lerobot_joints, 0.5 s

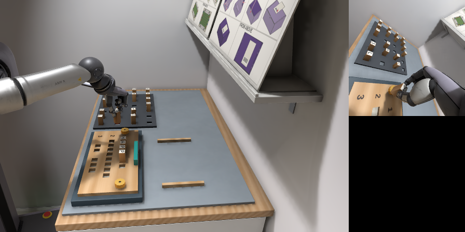R joints 149 80 38 117 -74 -55 -9, 450 -225 128, 0 0 -100, 76 65 0, 5, tips 13 26 104, 13 50 105, 6 37 53, -9 35 48. Torso joints 750. Base. Camera 389 -1061 552, 26 84 -47, 96 -28 3
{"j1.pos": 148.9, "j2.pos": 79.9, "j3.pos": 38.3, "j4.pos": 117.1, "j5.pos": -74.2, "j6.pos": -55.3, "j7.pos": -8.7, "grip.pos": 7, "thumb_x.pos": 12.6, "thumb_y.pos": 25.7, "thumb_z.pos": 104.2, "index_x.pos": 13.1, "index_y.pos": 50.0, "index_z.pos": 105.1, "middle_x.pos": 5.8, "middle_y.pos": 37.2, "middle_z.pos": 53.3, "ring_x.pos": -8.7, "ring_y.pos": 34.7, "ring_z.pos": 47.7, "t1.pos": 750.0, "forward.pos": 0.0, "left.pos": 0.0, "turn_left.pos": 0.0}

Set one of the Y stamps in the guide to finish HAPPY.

{"j1.pos": 155.1, "j2.pos": 94.9, "j3.pos": 39.4, "j4.pos": 117.4, "j5.pos": -93.3, "j6.pos": -68.2, "j7.pos": 9.1, "grip.pos": 0, "thumb_x.pos": 13.7, "thumb_y.pos": 40.4, "thumb_z.pos": 99.4, "index_x.pos": 15.3, "index_y.pos": 36.0, "index_z.pos": 100.0, "middle_x.pos": 5.8, "middle_y.pos": 38.2, "middle_z.pos": 52.3, "ring_x.pos": -8.7, "ring_y.pos": 35.7, "ring_z.pos": 46.6, "t1.pos": 750.1, "forward.pos": 0.0, "left.pos": 0.0, "turn_left.pos": 0.0}
